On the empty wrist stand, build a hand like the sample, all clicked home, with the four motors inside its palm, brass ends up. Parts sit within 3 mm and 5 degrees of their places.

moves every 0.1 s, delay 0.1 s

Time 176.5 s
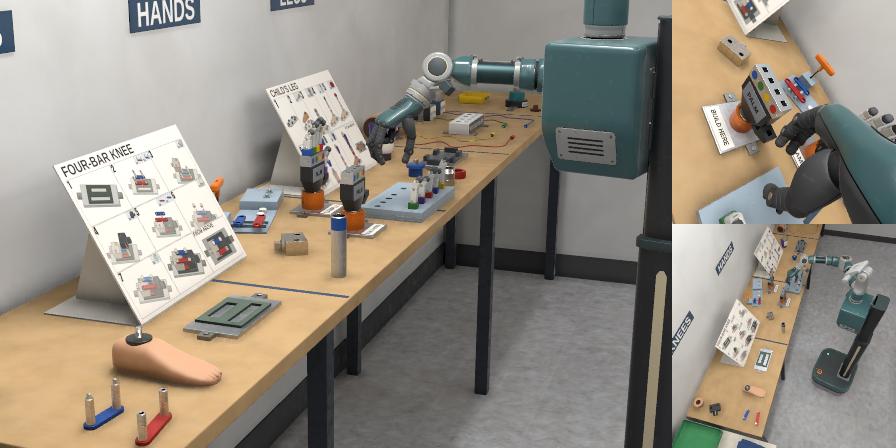C515 R534620836496600499401496484042t515518624i524575625m506575625r490540566l479539559e640573823

R526508521500532501500
R528510522499531501500
R527512521499527501500
R522514517499516500500
R516513512500506499500
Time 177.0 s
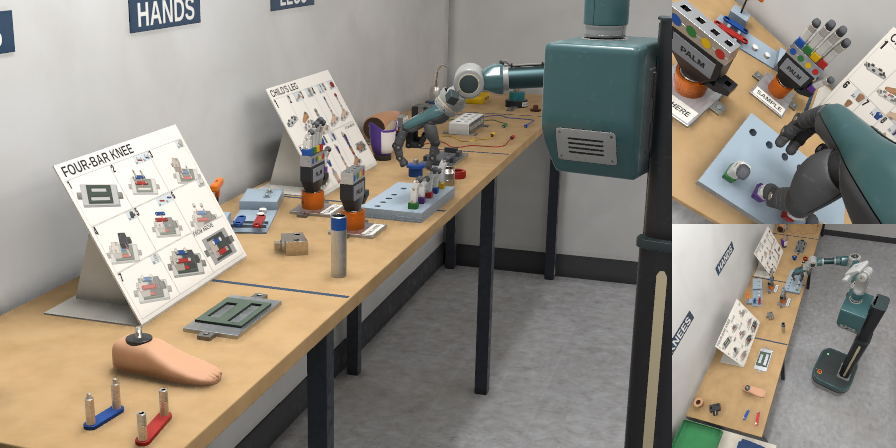C515 R547625847494600501406494533042t515518624i524575625m506575625r490540566l479539559e652571821

R508508506
hold
hold
hold
R500499499
R500501499
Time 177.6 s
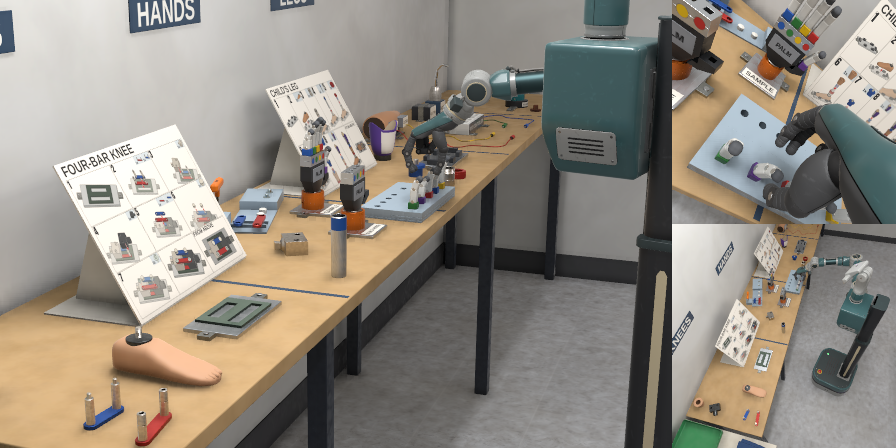C515 R551629851495600501408495538042t515518624i524575625m506575625r490540566l479539559e655571821

R500508501501501501500
R500517503501501502500t500503500i500497500m500498500
R499523503501501502500t500508500i500492500m500492500
R497525501t500512500i500488500m500489500
R497522500t500511500i500488500m500489500
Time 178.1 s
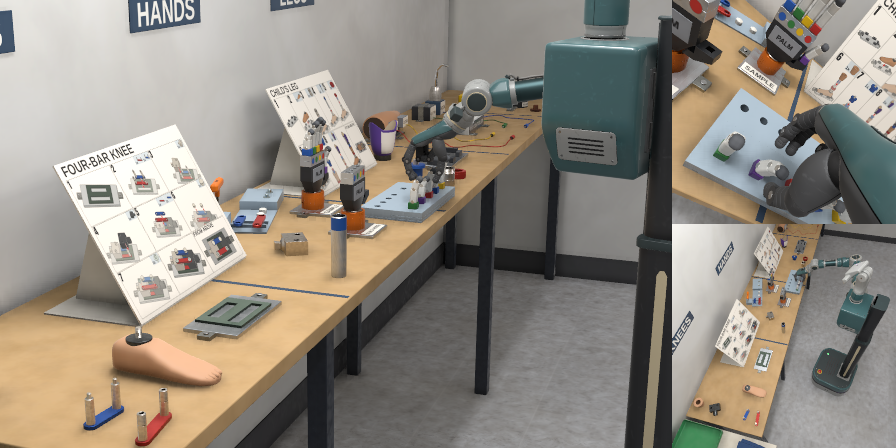C515 R550637852493600502408492539033t515523624i524570625m506570625r490540566l479539559e653574821

R497516500501500500500t500510500i500489500m500489500
R499509499t500508500i500495500m500496500
Rt500498500i500499500
Rt501504498i499498499m500499499r500500499
Rt501509497i499495498m500496498r500500497l500500498
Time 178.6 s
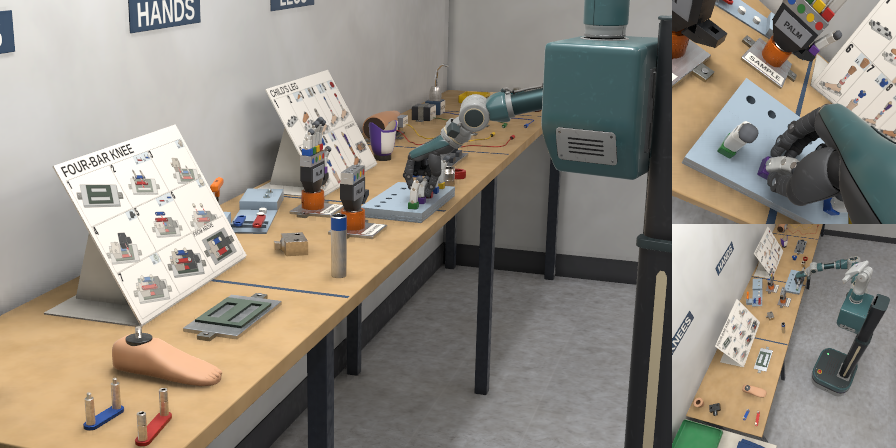C515 R549643853493600503408492539014t515531625i524561626m506561625r490540566l479539559e652576821

Rt502514495i499493497m500494497
Rt501512496r500500497l501500497
R500498498t501513496i499493498m500494498r500500497
R500491499r500500497l501501497
R499481498t501510498m500495499r500500497
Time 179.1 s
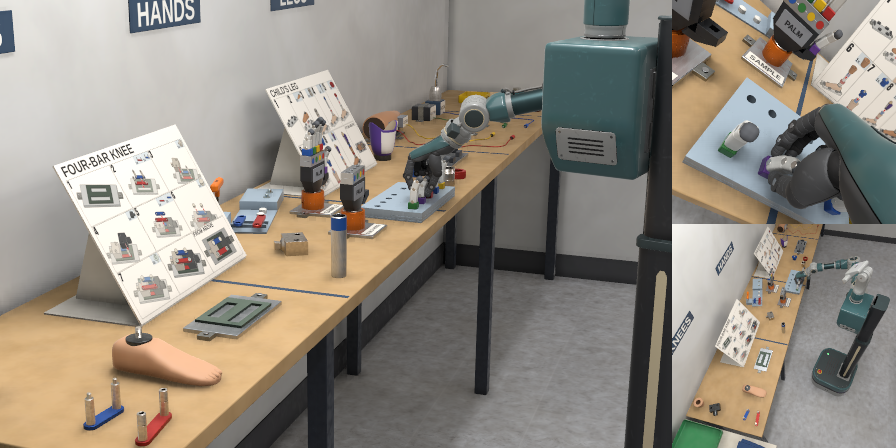C515 R549643853493600503408492539012t515533624i524560625m506560625r490540562l479539556e652576821

R496470496t501508498i499495499m500496499r500500497l500500498e500489502
R491463493r500501497l500500498
R480463486500501500500l500500498
R470469480r500501498l500501498
R463478476500501500500
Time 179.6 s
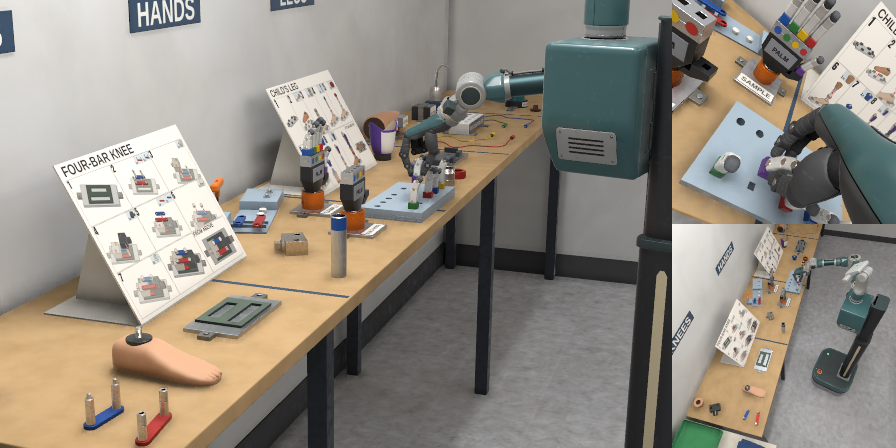C515 R545628850492600503409492540013t515532624i524559626m506560625r490540558l479540553e651572822

R461485474
R460489473500501501500r499501499l500501499
R461492473
R464496475e465502499
R470501479501501500500r500502499
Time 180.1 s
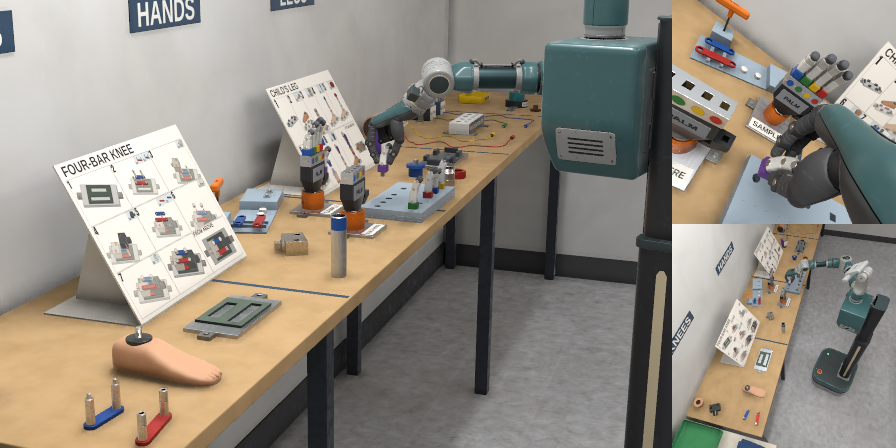C515 R524620837492600503409492541013t515532624i524559626m506560625r490541556l478541551e633574823

R481507483
R491512486
R497512490500500501500
R498508492
R499504494
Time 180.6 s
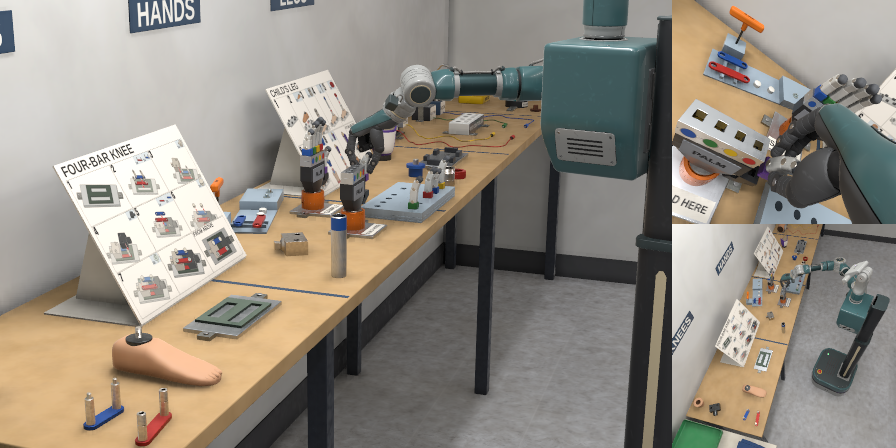C515 R514624829492600503410491542013t515532624i524559626m506560625r490543556l478541551e623577822

hold
hold
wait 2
R500499497500501501500
hold
R500500497
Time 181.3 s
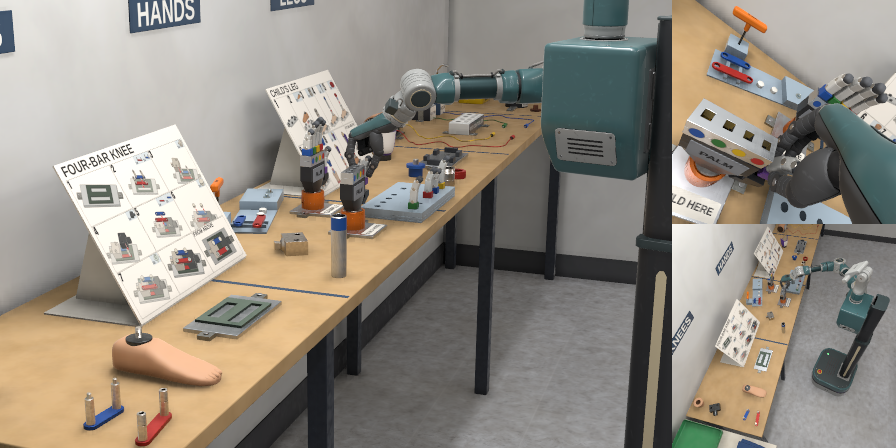C515 R514625828491600503410490542013t515532624i524559626m506560625r490543556l478541551e623578822

R500502499
R501504499
R501505499
R501505498
R500505498
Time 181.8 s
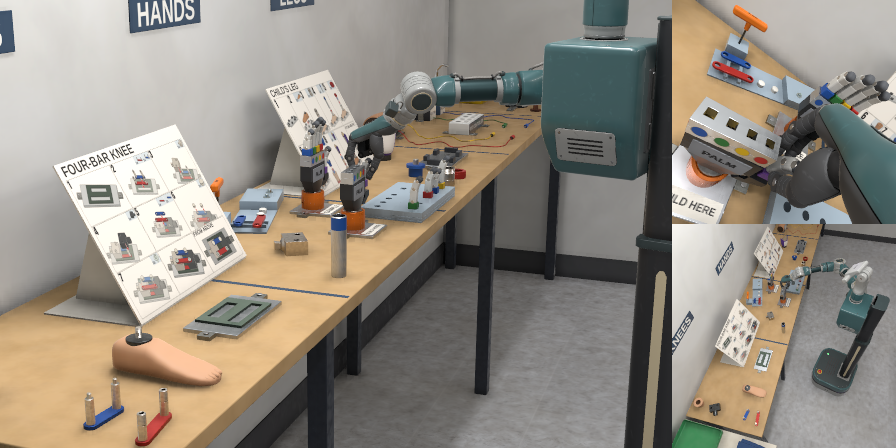C515 R514627828490599503410490543013t515532624i524559626m506560625r490543556l478541551e623579821

R500505498
R500504498
hold
Rt502511497i499494498m499495498
Rt502512496m499494497
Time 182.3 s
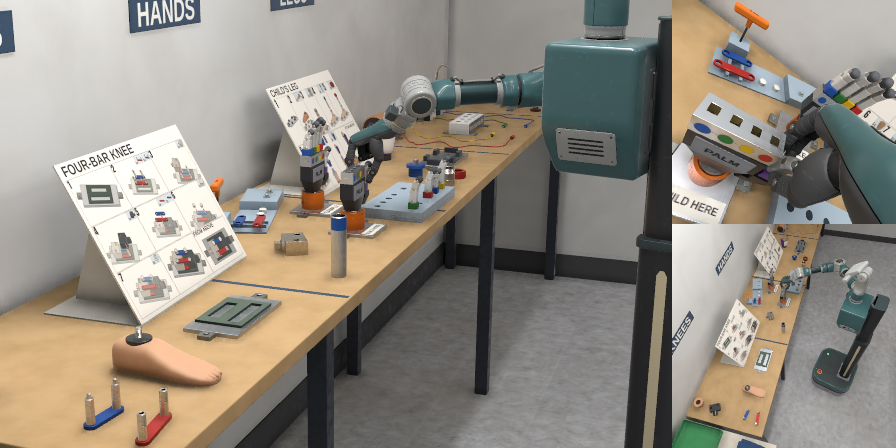C515 R514629828490599503410490543012t515532624i524559625m506559625r490543556l478541551e623579821

Rt502513496i499493497
R501502499500501500500
R501502499500502500500
R500504499500503500500i499494498
R500507498
R501509498
R500512499
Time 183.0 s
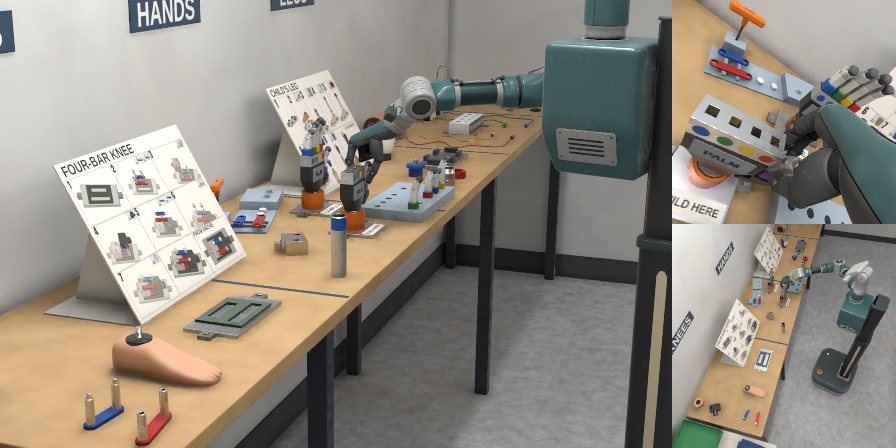C515 R514629828490599503412489546012t515532624i524559625m505559624r490543556l478541551e623580821

R500514499
R500516498
R500517498t501507499i499495499m501498500
R500517499t501504499i499497499m501500500r500499502l500500502
hold
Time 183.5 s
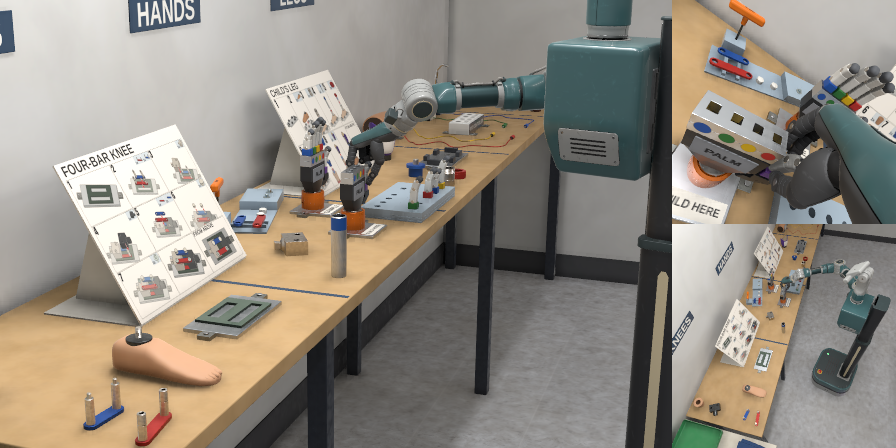C515 R514630828489599504412489546011t514533623i524559625m505558624r490543556l478541551e623581821

Rm500499500r500499503l501499503
hold
R500510498
R500500498
R500494498r500500501l500500501
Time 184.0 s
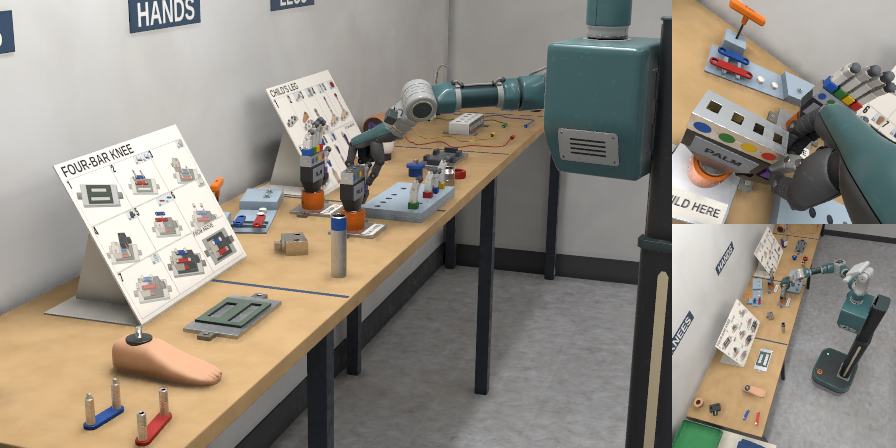C515 R514630828489599503412489546012t514532623i524559625m506559625r490542559l479540554e623581821

R500493498
R500493498t501508499
Rt501510498i500497500m500498499r500500499l500500499
Rt502511497i499496499m500497498
Rt502513497i499494499m500495498r500500498l500500498
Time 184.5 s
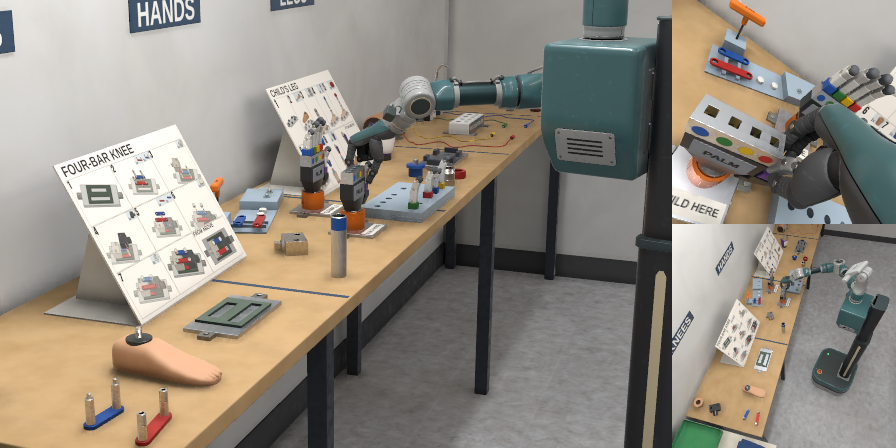C515 R514629828491600503412490546013t514531624i524559625m506560625r490542560l478540554e623580821

R500497498t502514496m500494497l500501498
R500498498t501507498i500497499m500497499l500500499
R500499498t500499500i500501500m500501500r500500501l500500501
hold
Rt500498500i500502500m500502500
R501496499t500498500i500503500m500502500
R502491499t500497500i500503500m500503500
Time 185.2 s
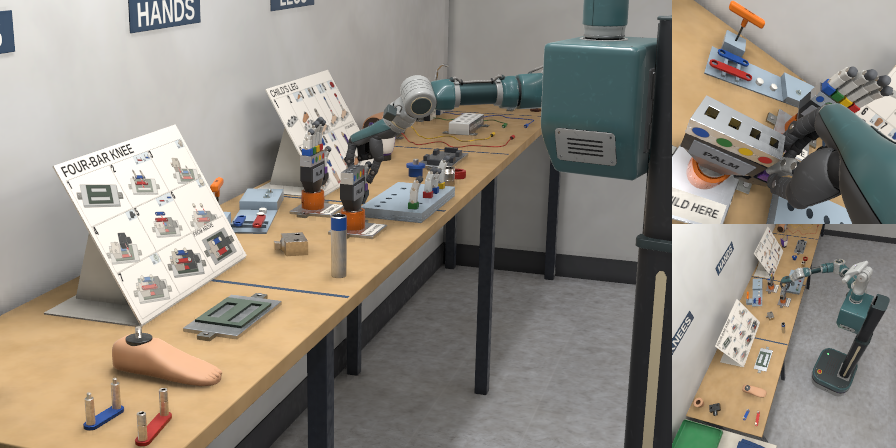C515 R514628828490599503412490545016t514529624i524560626m506561625r490542559l478541554e623580821

R504484499t500492500i500510500m500509500r500500502l501499502e502491502
R506479498t501489500i500513500m500513500r500500503l501499504e504488503
R508471501t501492500r500501503
R510463507500499499500r500500502l500499503
R516464516r500500502l500500502
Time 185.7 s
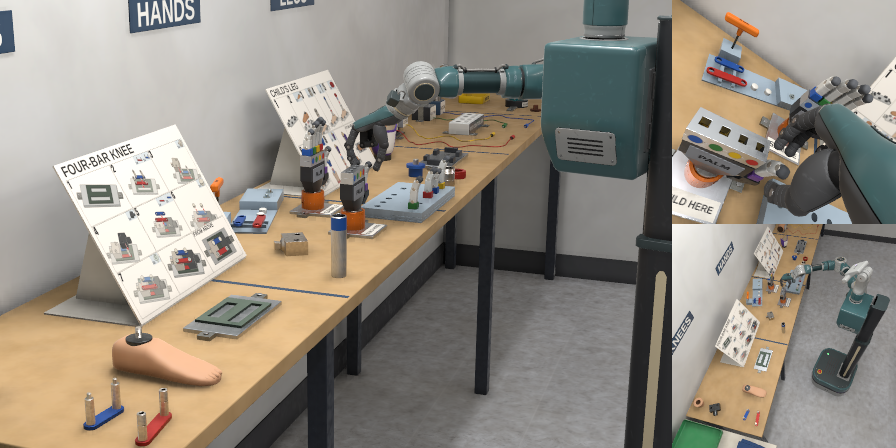C515 R517617829490599503412490545041t515519624i524574626m506575625r490542562l479540557e626573823

R525476526501499499500
R532491534500498499500r500500502
R534502537r500499501
R534510536500498500500
R533515535501498499500r500499501e527498498
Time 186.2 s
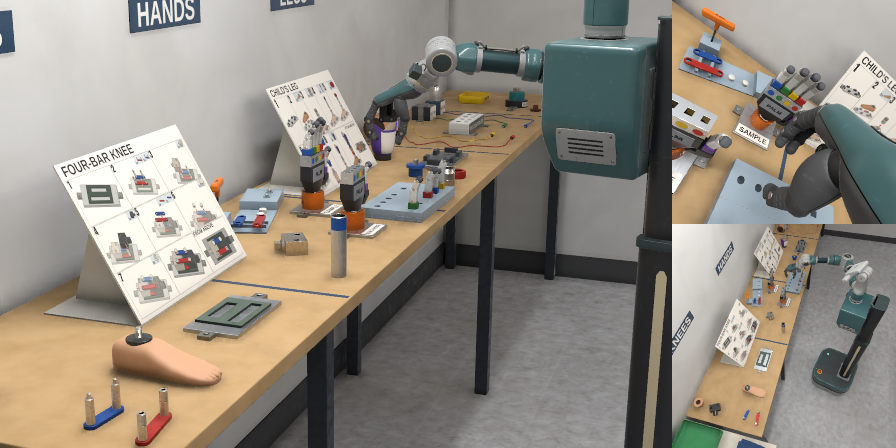C515 R531610845491600503410491543042t515518624i524575626m506575625r490541565l478540559e641570823

R533517534501498499500e522497498
R532518534
R532519534500499500500
R531519534500498499500
R529518531
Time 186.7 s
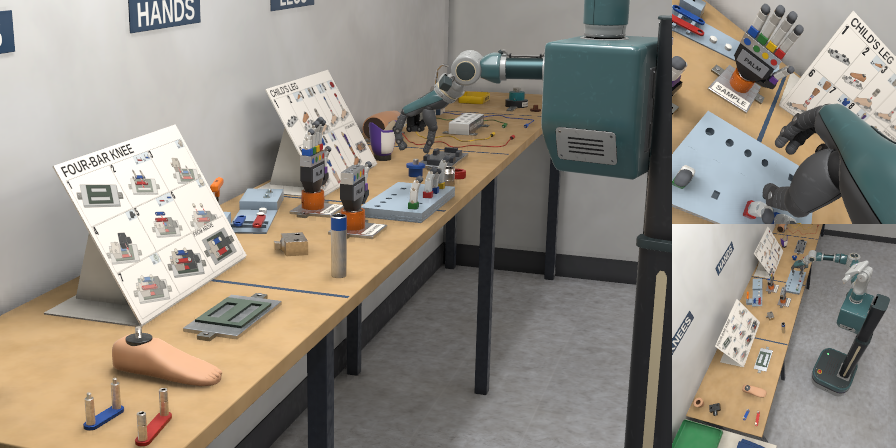C515 R549620864492600503409492540042t515518624i524575626m506575625r490541566l478540559e651570822

R526516526
R521514521501499500500
R516512516
R510509510
hold
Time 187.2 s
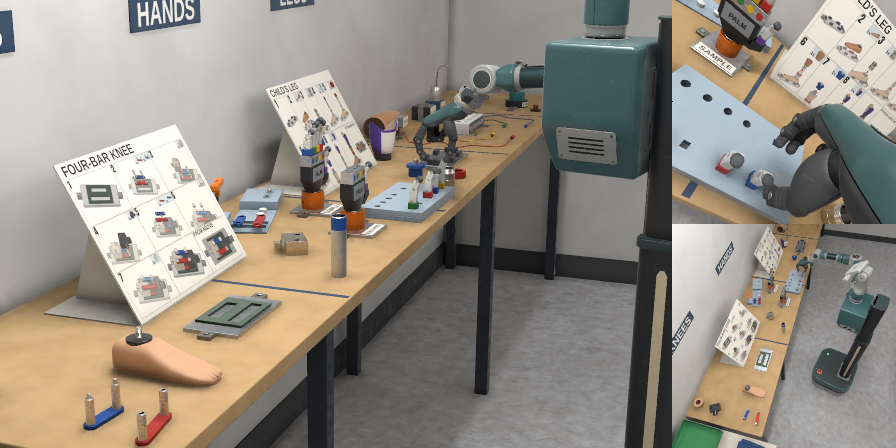C515 R560628877493600504408492538042t515518624i524575626m506575625r490541566l478540559e654572821

R501500499
hold
hold
hold
R500510498500501500500
R500521498t500503500i500496500m500497500
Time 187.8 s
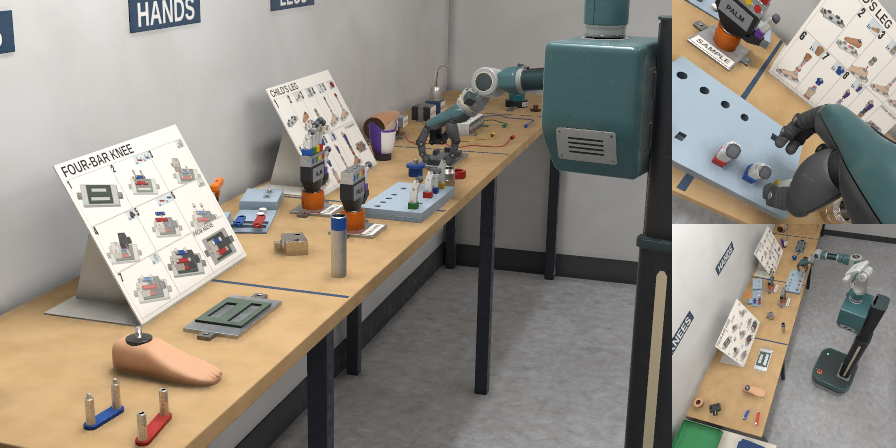C515 R561629877493600504408492538042t515518624i524575626m506575625r490541566l478540559e654572821

R499527498t500509500i500491500m500491500
R497526499t500512500i500487500m500488500
R496521499t500512500i500487500m500488500
R497515500t500511500i500494500m500489500
R498507499t500504500i500494500m500495500e494502501
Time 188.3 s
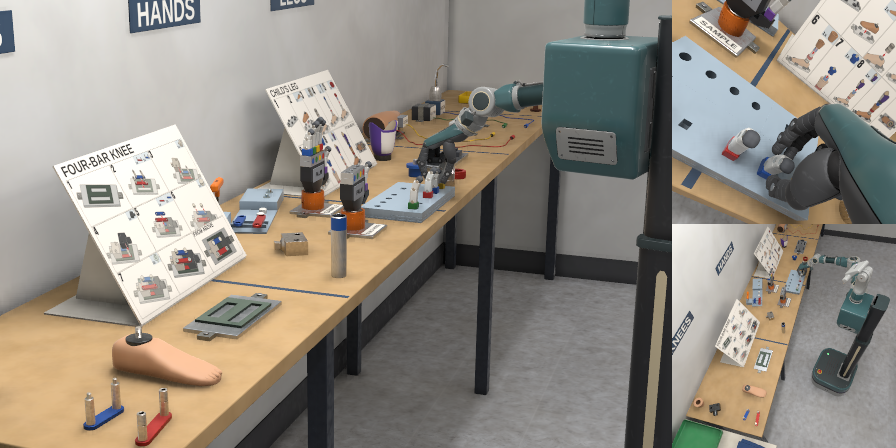C515 R560642878493600504408492539016t515531625i524561626m506562626r490541566l478540559e650577821

Rt500500499i500497499m500499499
R500500498t501505498i499495498m500498498r500500499
R501500498499500500500t501510497i499494498m500496498r500500497l501500498
Rt501512496m500496498
Ri499494498m500495498r500500497l501500497
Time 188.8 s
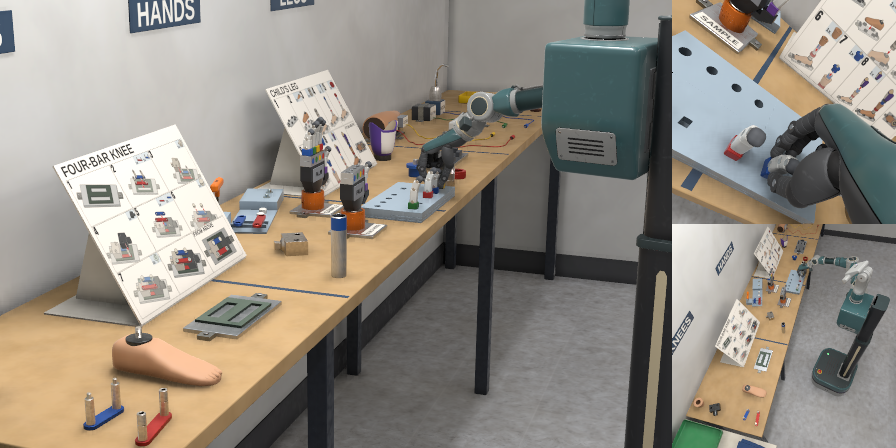C515 R559643878493600503408492539013t515532624i524559625m506560625r490541565l479540559e650577821

R500499498t501511497i498493498r500500497
R500495498l500500498
R500487498r500500497l500500498
R500475498
R499463497r499500497l500501498
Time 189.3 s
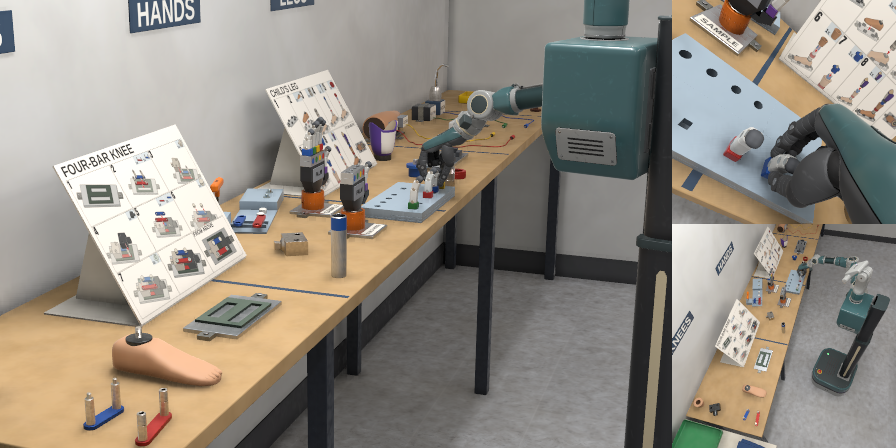C515 R559641878493600503408492539013t515532624i523559626m507561625r491540560l479540555e650576821

R496455494
R493451489501501500500t502511497r500501498l500501498
R488452483
R482456475
R477464469r499501499l500501499e494490502
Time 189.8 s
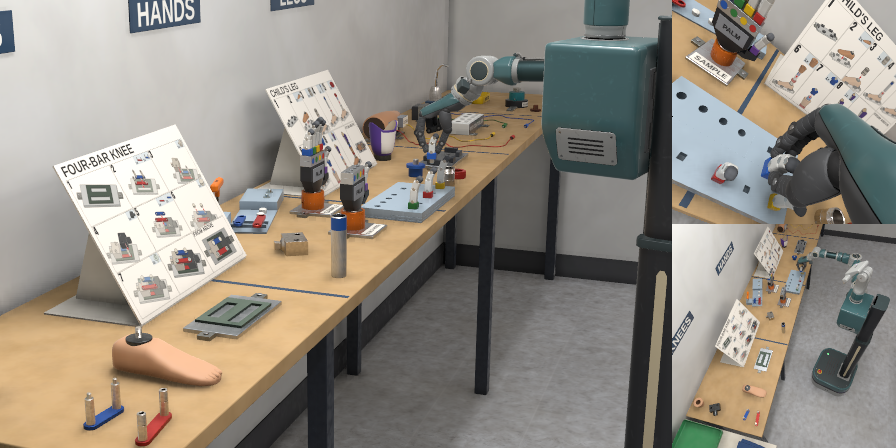C515 R556619874493600504409492540012t515532624i523559626m507560625r490541557l478541552e653570822

R474472463
R471481460500501500500
R469489457r500501499
R469495457
R469498456
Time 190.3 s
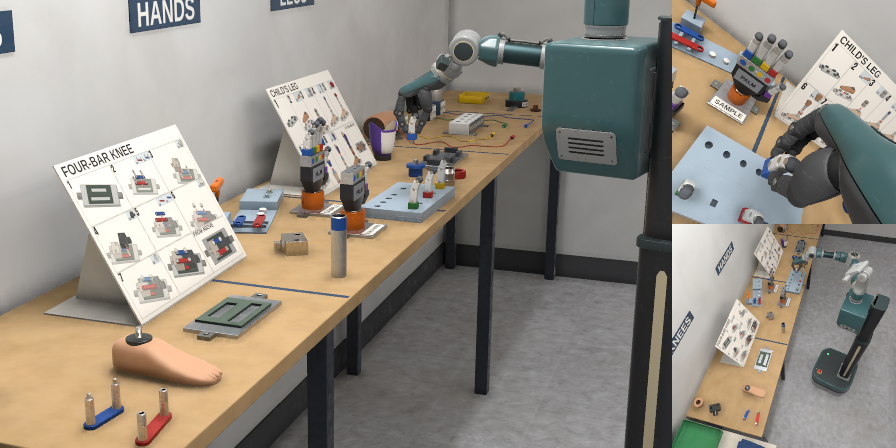C515 R540606852493600504409492541012t515532624i523559626m507560625r490542556l478542551e645568823

R469499456
R469500456500501500500e473502501
R469500456e468502500
R469501456e467501499
R469502457
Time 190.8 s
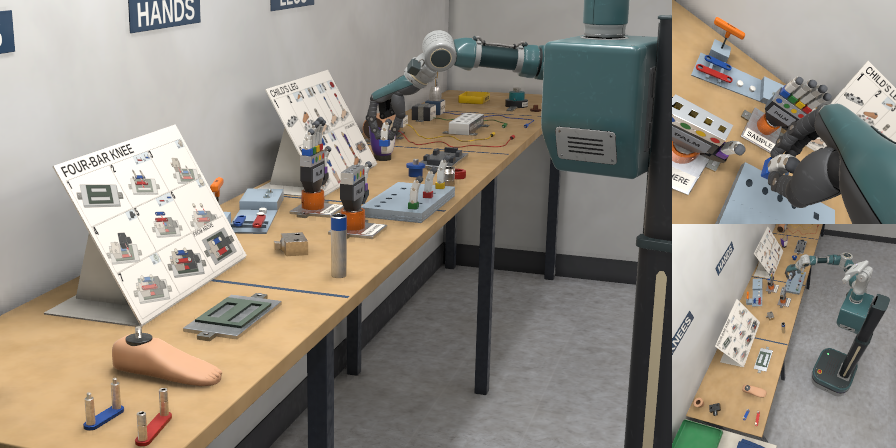C515 R523606830493600504409492542012t515532624i523559626m507560625r490543556l478542551e629569823

R470502459
R473503462
R477504467500501500500
R482506473
R488508481
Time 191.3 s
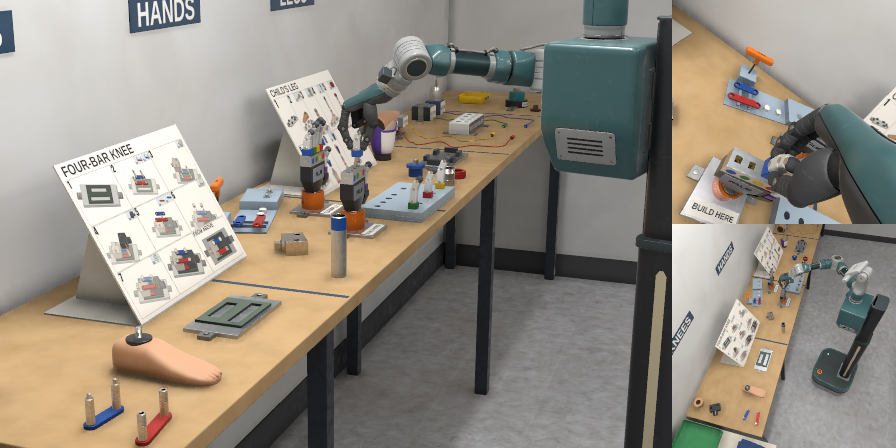C515 R508608811493600504410492542012t515532624i523559626m507560625r490543556l478542551e612571820

R493507488
R497503494
hold
hold
hold
R501501499499500502500
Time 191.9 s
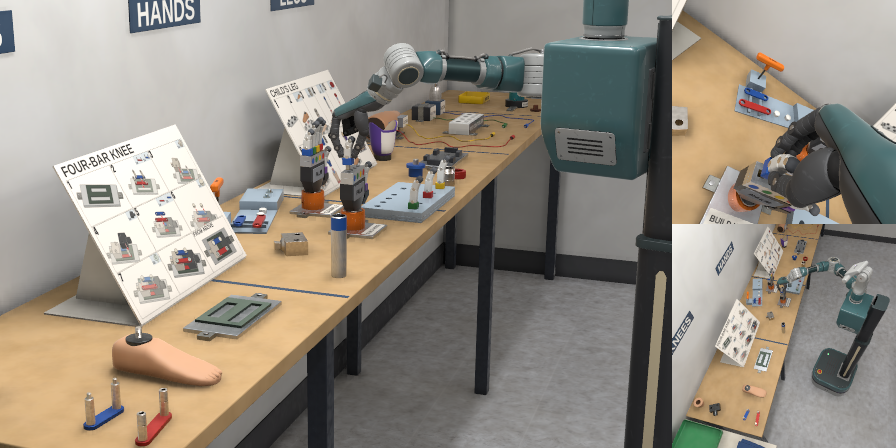C515 R505610807493600504410492542012t515532624i523559626m507560625r490543556l478542551e610573820

R501502499497500504500
R502503499
R501503499
R500504498
R500505498
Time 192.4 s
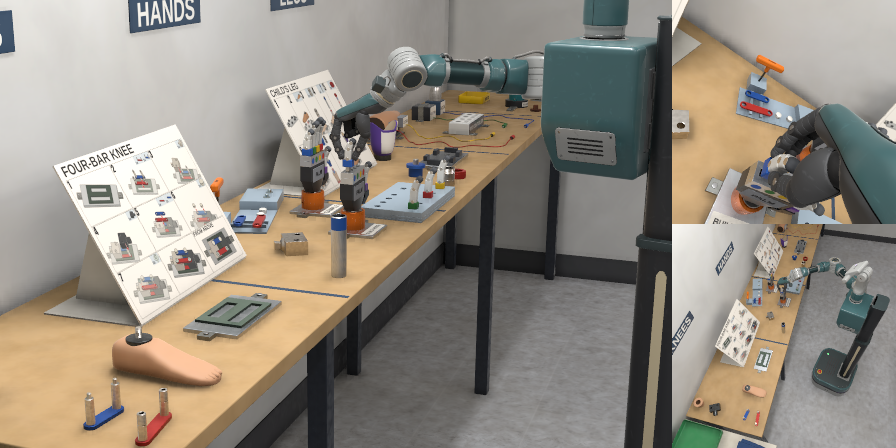C515 R506612807489599501410490543012t515532624i523559626m507560625r490543556l478542551e612574820

R500505498
R500505499
R500504498
R500504498
hold
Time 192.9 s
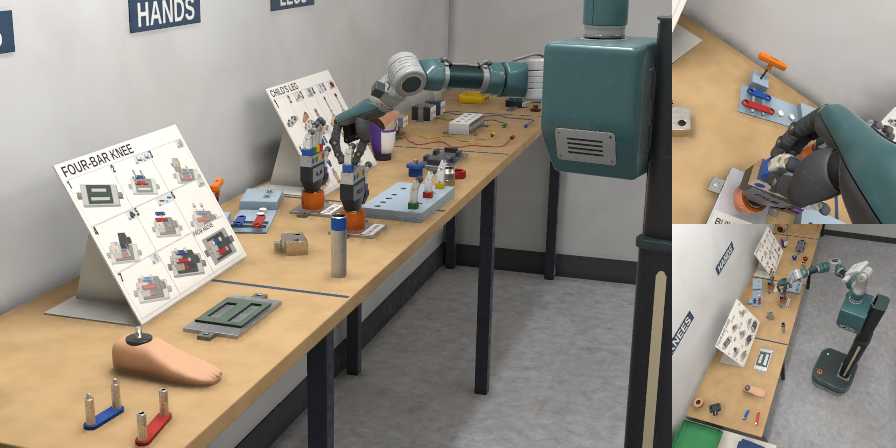C515 R505614807490599501410490543012t515532624i523559626m507560625r490543556l478542551e612575820

R500503499
hold
hold
R501507499e500499500
R501511499
R501515499t503510497
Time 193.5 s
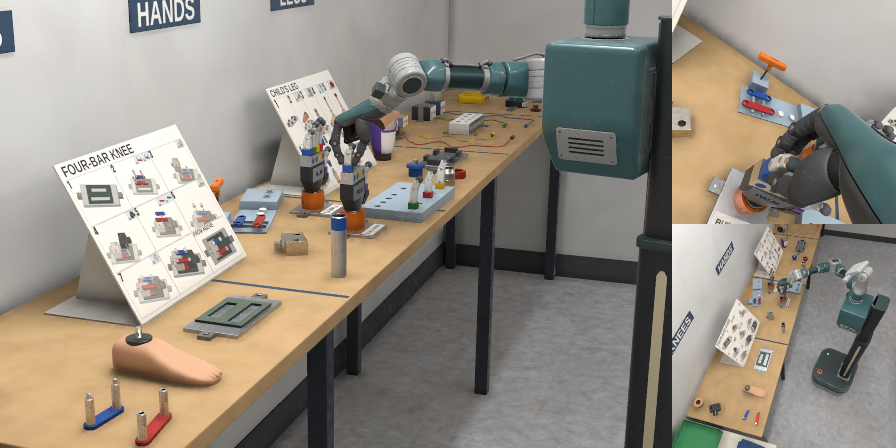C515 R505614807489599501410489542012t515532624i523559626m507560625r490543556l478542551e612575820

R500519499
R500523499t501511497
R501525499t501508499i500496499m500497500
R501526499t501507499r500500502l501499501
hold
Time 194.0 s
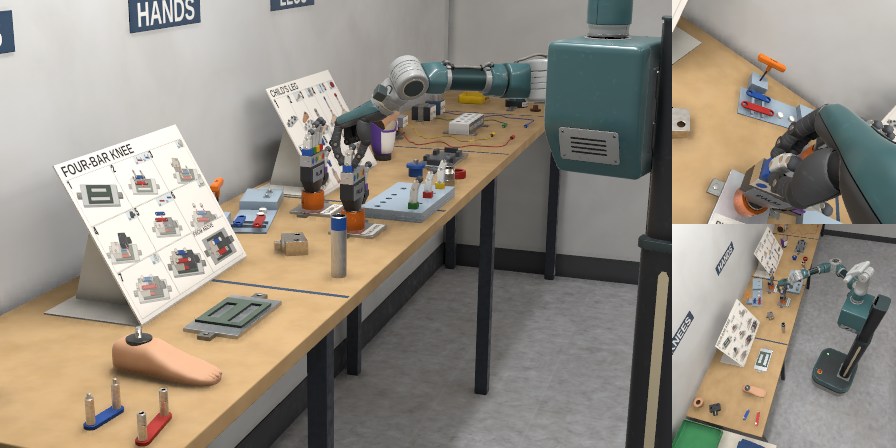C515 R505615807487599502410487542013t514532624i524558626m506560624r490543556l478542551e612576820

Rr500499503l501499502
hold
R500524499
R500512499
R501500499
R500497499
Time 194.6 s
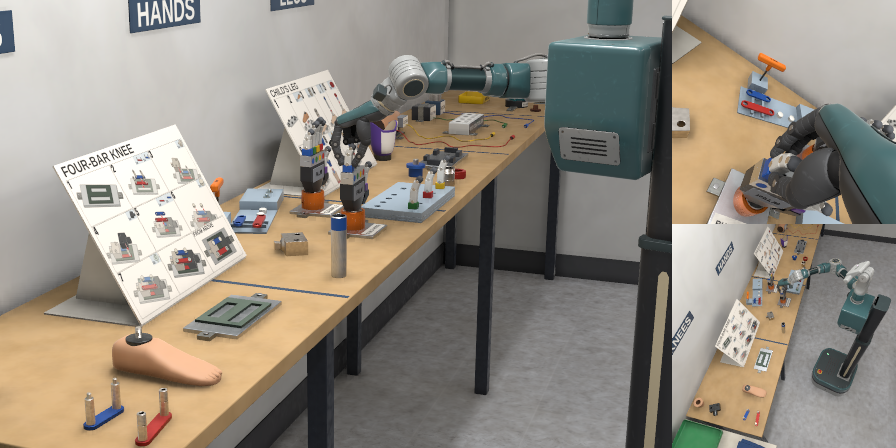C515 R505615807489599501410489543013t515531624i524558626m507560624r490542559l479541553e612575820

R500496498
R501496498
Rt501511497
Rt501512497i499495498m499496498r500501499l500500499
Rt501514496i499494498m499495498r500501498l500501499
Rt501510497i499495498m500496498
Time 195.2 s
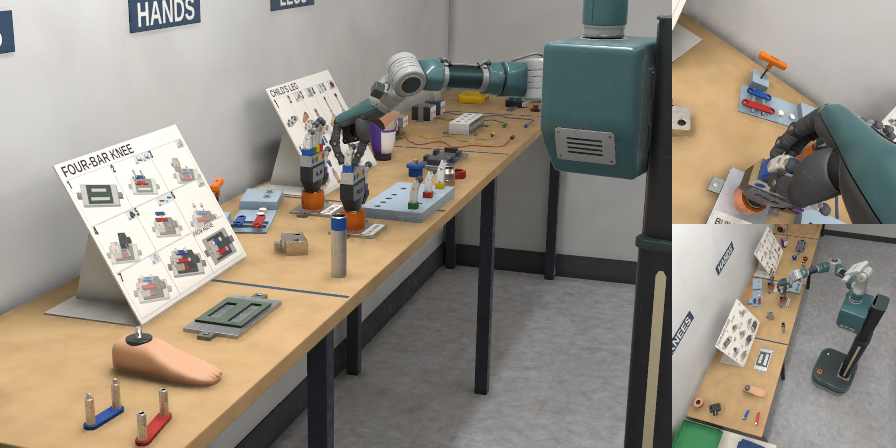C515 R505614807490599501410490543012t515531624i524558626m506560625r490542558l478541552e612575820

R500498498t500503499i500498499m500498499r500499500l501500500
R500499498t500499500i500501500m501500500r500499501l500499501
Rt500498500m500502500
R501498498t500498500i500502500m500502500r500500501
R502493498t500498500i500503500m500503500
R502488498t500495500i500507500m500506500r500500502l501500501
R504482498t501490500i500513500m500511500r500499504l500500502
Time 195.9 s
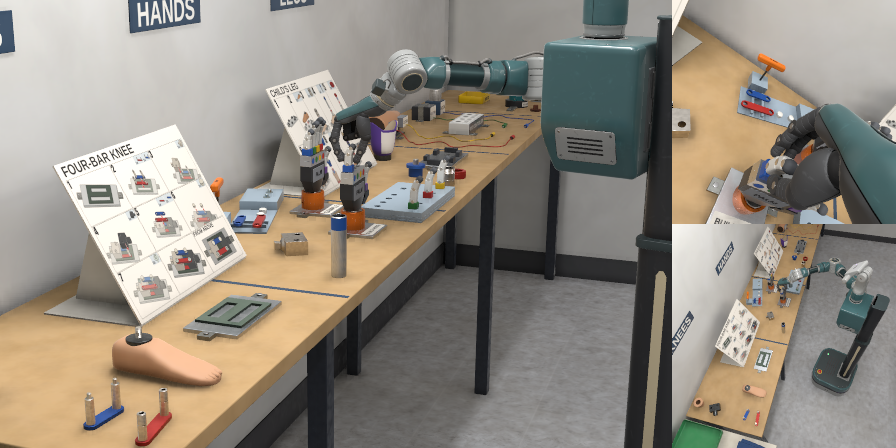C515 R506612807489599501410490543019t514528624i524561626m507563625r490542559l478540553e612575820

R507477498t501490500i500513500m500512500r500499505l500500503
R511470504t501494500r500499505l500500503e510483505
R517469512t500498500r500500502e516483506
R525484521501499499500r500500502l500500502
R531504526
